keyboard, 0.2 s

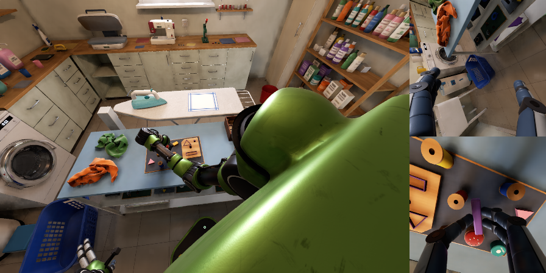R -252 781 476, 0 100 0, -80 0 -59, 12, tips 0 -15 145, 12 14 147, -12 14 147. L -417 714 -37, -59 69 42, 56 72 -41, 126, tips 0 75 145, 12 -74 147, -12 -74 147. Base. Head -48 52. Camera 856, 0 79 61, 100 0 0

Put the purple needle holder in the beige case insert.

R> d35 r6 w4 q14 x12
